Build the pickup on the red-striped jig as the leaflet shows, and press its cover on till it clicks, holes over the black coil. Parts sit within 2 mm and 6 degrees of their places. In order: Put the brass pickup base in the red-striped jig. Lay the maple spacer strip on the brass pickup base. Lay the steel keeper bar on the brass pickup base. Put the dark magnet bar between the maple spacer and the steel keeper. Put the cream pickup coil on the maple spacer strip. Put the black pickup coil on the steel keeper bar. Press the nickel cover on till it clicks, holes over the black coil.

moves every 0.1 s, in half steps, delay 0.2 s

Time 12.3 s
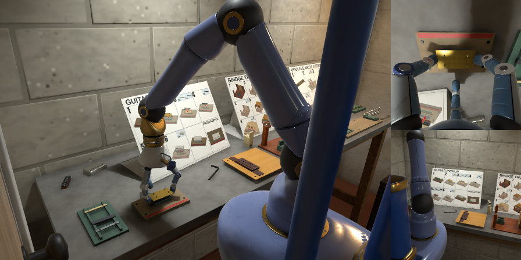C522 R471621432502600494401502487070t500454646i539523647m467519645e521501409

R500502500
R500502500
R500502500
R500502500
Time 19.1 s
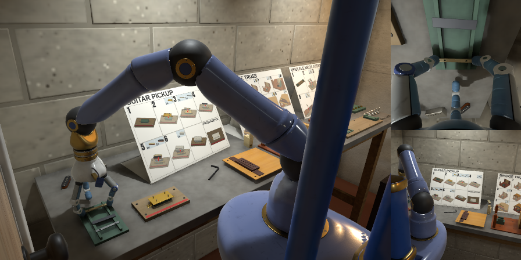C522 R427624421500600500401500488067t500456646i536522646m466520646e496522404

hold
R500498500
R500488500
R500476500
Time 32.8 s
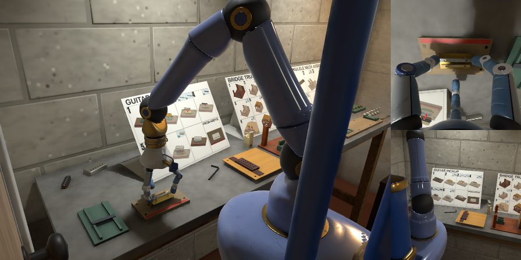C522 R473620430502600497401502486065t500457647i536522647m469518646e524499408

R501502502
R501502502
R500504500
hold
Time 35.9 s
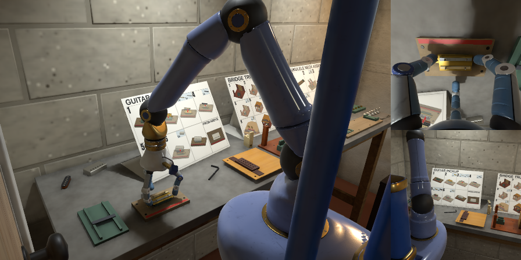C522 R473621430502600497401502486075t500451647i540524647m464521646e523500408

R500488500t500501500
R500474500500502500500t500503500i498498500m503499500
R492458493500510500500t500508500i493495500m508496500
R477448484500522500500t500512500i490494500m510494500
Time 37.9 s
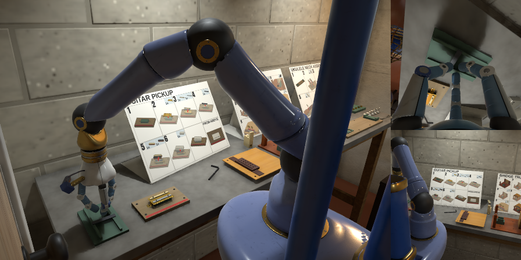C522 R438617407500600500445500583013t500485645i513507645m487508644e506511393

Rm497502502
Ri502501501
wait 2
R502506499
R502512499
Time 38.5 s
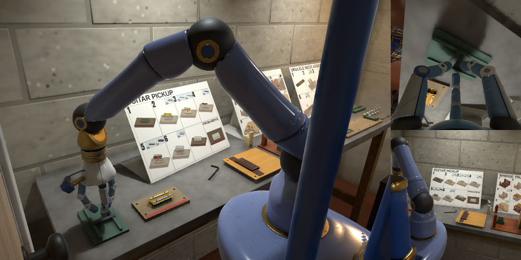C522 R438617407500600500445500583019t500482646i515509646m485509647e506511393

R502518499
R500520500
R500514500
R500508500
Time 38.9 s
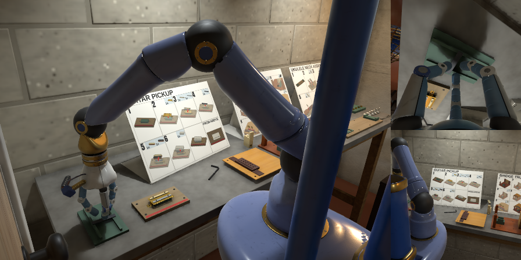C522 R439621406500600500445500583020t500482646i515509647m484509647e505512393

R500504500501500502500
hold
hold
Rt500502500i498499500m502499500
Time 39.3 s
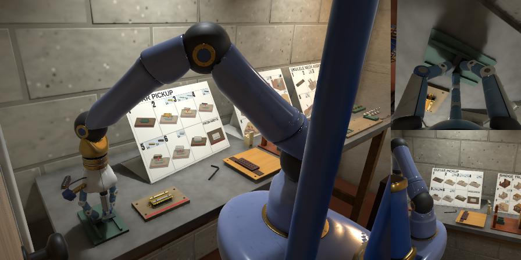C522 R438622406500600500445500583020t500482646i515509647m484509647e504513393

Rt500504500i496497500m504497500
Rt500504500m504497500
Rt500504500i496497500m505497500
Rt500504500i495498500m505497500
Rt500504500i495498500m505497500
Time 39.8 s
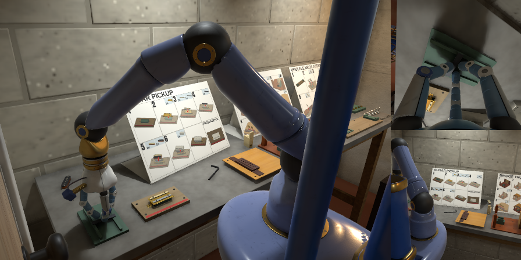C522 R438622406500600500445500583012t500486646i512507647m488507647e504513393

Rt500504501i495497500m505497500
Rt500502500i495497499m505497499
Rt500502499i497498498m504498498
Rt500504497i494496496m506496495
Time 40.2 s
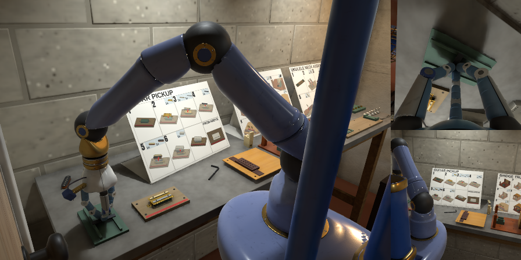C522 R438622406500600500445500583003t500490647i508505647m492505648e504513393

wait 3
R500490500
R503480501
R513468509
R528460518500498500500
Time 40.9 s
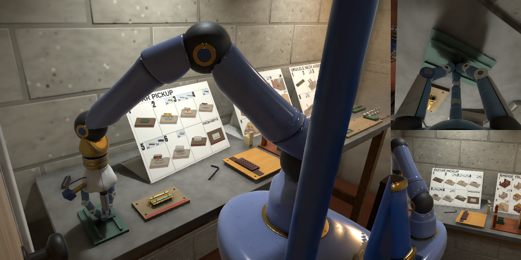C522 R438622406500600500445500583001t500489647i506505647m494505646e504513393

R554466534e543464506
R574480549500496500500
R587490556499494498500
R589496557501494497500
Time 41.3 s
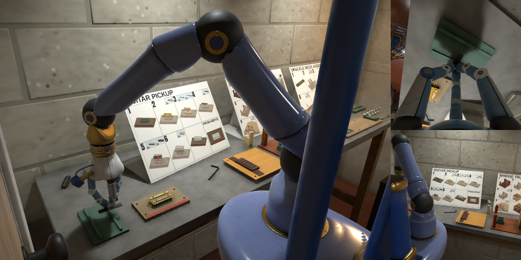C522 R445614410499600500444500583001t500489647i506504647m494504646e511507394

R587500556502494499500
R580502551
R565506542499498498500
R546512531
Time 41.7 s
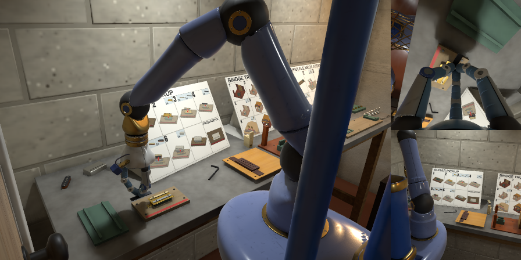C522 R464613422499600500440499580001t500489647i506504647m494504646e523499399

R524514517
R509514505
hold
hold
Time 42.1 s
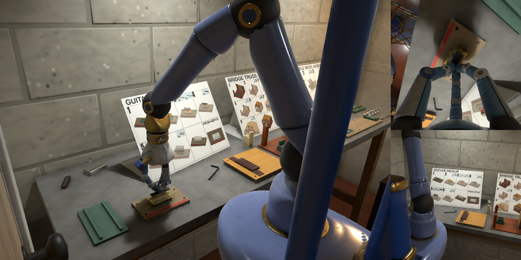C522 R474616429499600499440500580001t500489647i506504647m494504646e527497402

R500500500
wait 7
R500502500
R500506500
R500508500
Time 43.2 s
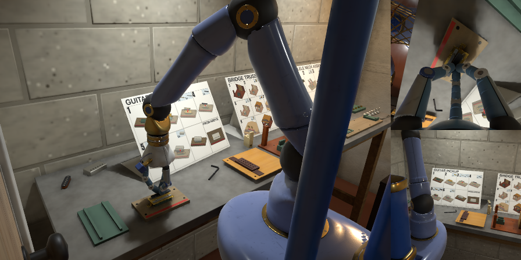C522 R474617429500600500440500580001t500489647i506504647m494504646e526498402

R500508500
R500506500
hold
R500502500
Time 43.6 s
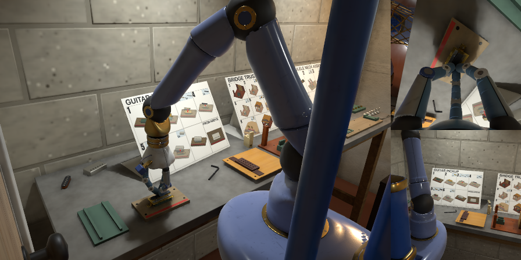C522 R474618429500600500440500580001t500489647i506504647m494504646e525498402

R500502500
R500502500
R500502500
hold
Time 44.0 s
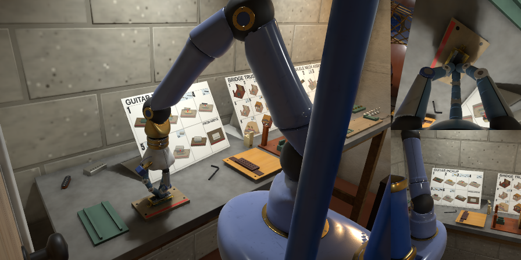C522 R474619429500600500440500580001t500489647i506504647m494504646e524498402

R501502502
hold
R500500500
hold
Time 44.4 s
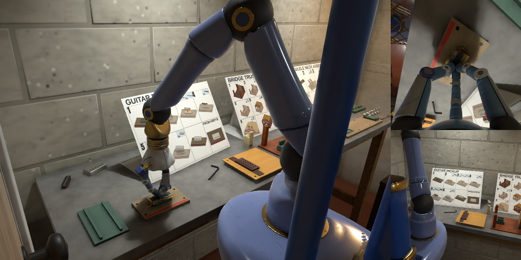C522 R474620429500600500440500580001t500489647i506504646m494504646e524499402

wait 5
Rt500504498i497498498m504497498
Rt500501499i501500499m499500499
Rt500498500i505502500m495502500
Rt500497500i505503500m494503500
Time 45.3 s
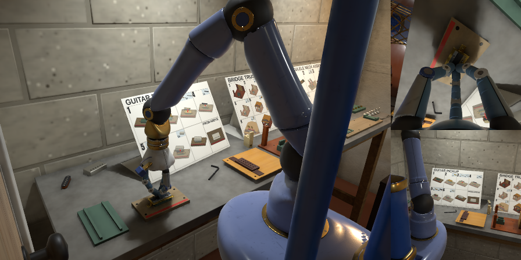C522 R474620429500600500440500580001t500489647i506504646m494504646e524499402

Rt500497500i504502501
hold
Rt500498500
hold
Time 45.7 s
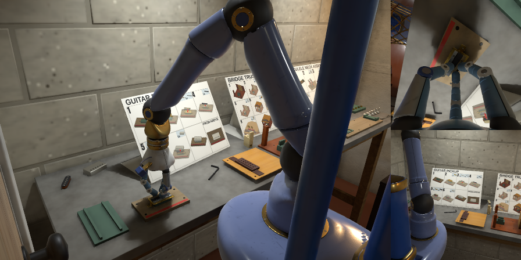C522 R474620429500600500440500580011t500486646i511507646m488507646e524499402

Ri501501500
Ri502501500
Rt500501500
R500492500i501500500
R502480499
R504460503
R505442506501506502500
R515426526499514503500
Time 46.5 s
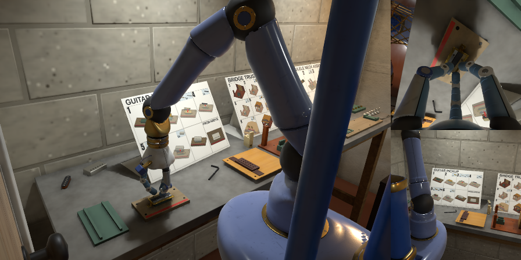C522 R474618429500600500440500580012t500486646i513507646m488507646e526498402

R530416548498522505500
R544426574496528506500i499500500
R556446590496532506500
R562466601499536507500
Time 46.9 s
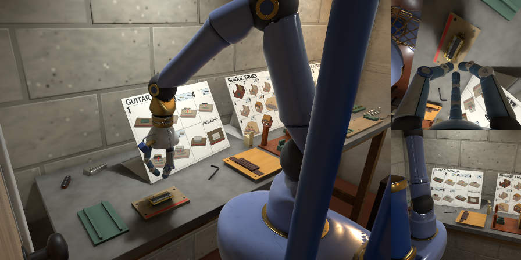C522 R477603434497600499448499585012t500486646i513507646m488507646e538493402

R565476604500538509500
R565482604500540509500
R566482606501542511500
R566482606503544510500
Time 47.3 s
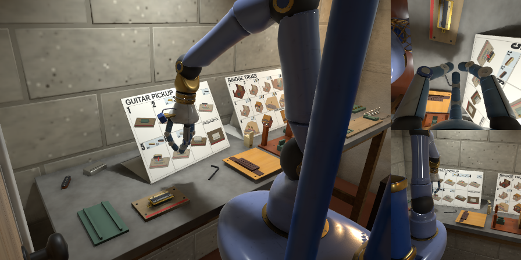C522 R490594455490599499471498596012t500486646i512507646m488507646e547491405

R568482605503546512500
R565484604505548511500
R565484604505546511500
R565482604507546510500
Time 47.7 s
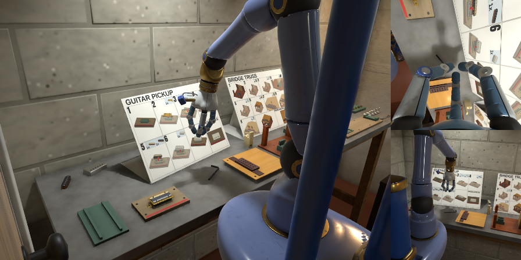C522 R505590477482598504504497600012t500486646i512507646m488507646e548491410

R565484604507544510500e477512535
R563484605509544509500
R562484606508542507500
R556488608508538507500
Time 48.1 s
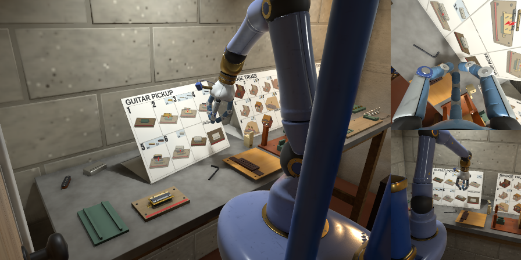C522 R519586500477596514537495593012t500486646i512507646m488507646e545493417

R549492612510536506500
R536498613509532505500
R524502610507528505500
R513506596506522504500
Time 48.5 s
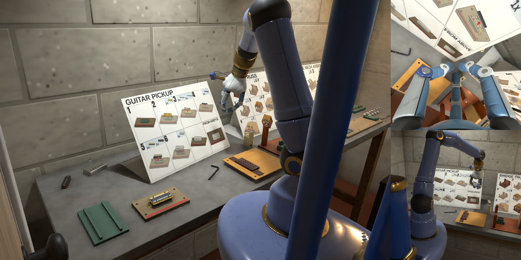C522 R532583523478594526563493578012t500486646i512507646m488507646e540499430

R503508576505516502500
R498506552
R497506530
R497504512503500501500
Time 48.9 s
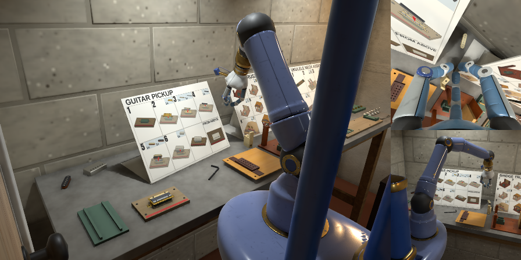C522 R536584544481593532575493566012t500486646i512507646m488507646e537509445

R497500504
hold
hold
hold
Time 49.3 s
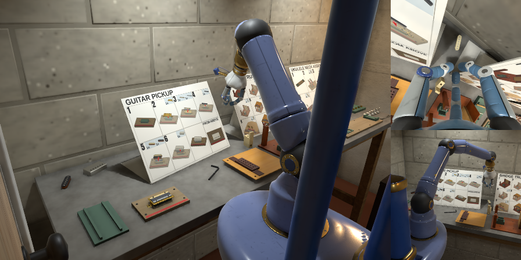C522 R536584548481592534576492565012t500486646i512507646m488507646e537512448

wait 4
R499500503
R495506513500504500500
R492512524500508500500
R490516529498510501500
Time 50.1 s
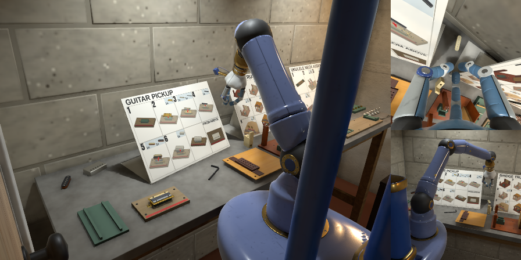C522 R535585549481592534576492565012t500486646i512507646m488507646e537512448

R490514529498510501500
R490516529501510502500
R487518528501510502500
R487518528501508502500
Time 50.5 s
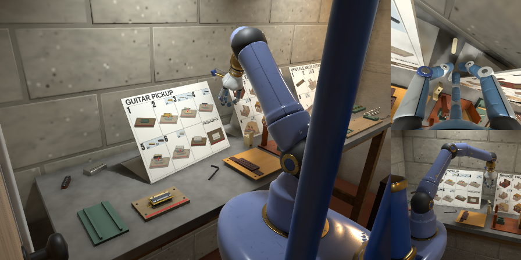C522 R533588555483593534580493559012t500486646i512507646m488507646e535517453

R486520527502506499500
R485522525503502496500
R484522523505498496500
R485524520507490492500
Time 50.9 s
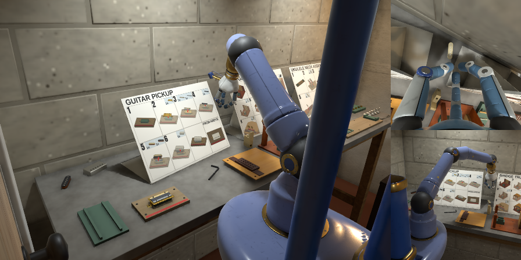C522 R530592561485592535583493555012t500486646i512507646m488507646e534523458

R484522517508482489500
R482522513510476489500
R485522514510474489500
R485524514508474489500
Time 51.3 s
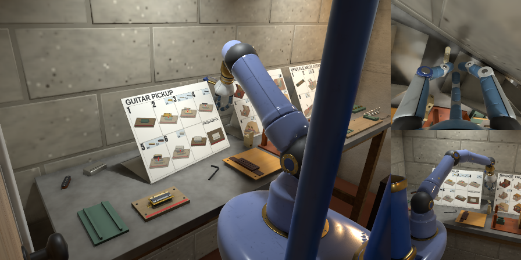C522 R527597565487592538577485562012t500486646i512507646m488507646e532528461

R487528515506476490500
R491530513505482496500
R493534508502486499500e499522512
R497536504501490502500
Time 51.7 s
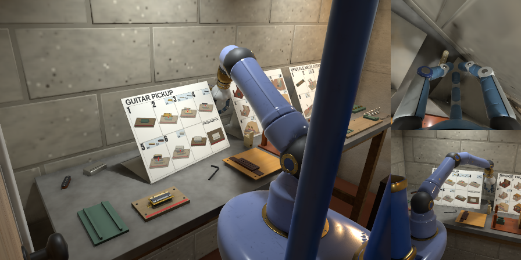C522 R524603568487591540563476574012t500486646i512507646m488507646e531531463

R497538499501492502500t500496500i503502500m497501500
R500536496502492504500t500491500i508504500m493504500
R501534493501490502500t500490500i509505500m492505500
R503534492503486501500
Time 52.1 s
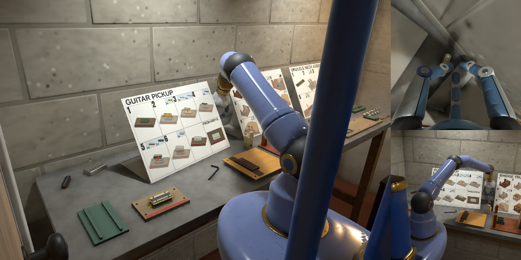C522 R523611569483590540557476578015t500484646i513508646m486508646e532535465

R502530495503486501500
R503518496
R500506500500496500500
R500500500
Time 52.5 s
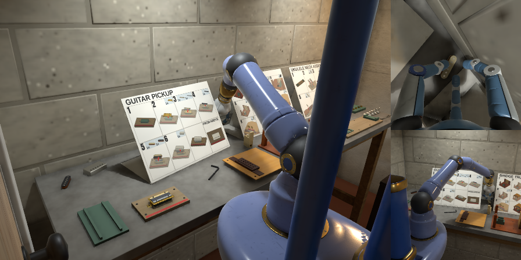C522 R523618568479590539550475583032t500476646i521512646m479512646e534535466

R500498500500500500500
hold
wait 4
R504508503503490496500
R504516505505480493500
